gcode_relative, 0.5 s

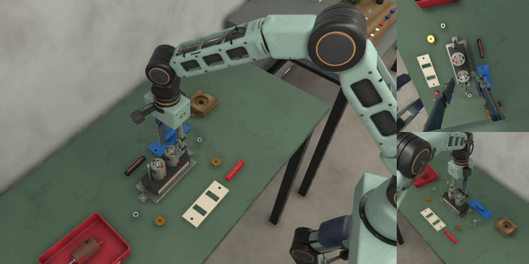R 594 -46 986, 0 0 -100, 93 -36 0, 50. Base. Camera 333 531 1841, 19 -59 -79, -95 -31 1

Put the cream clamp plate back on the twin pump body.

G91 G1 X-49.5 Y31.3 Z24.3 A0.0 B-0.2 C0.0 S65.8
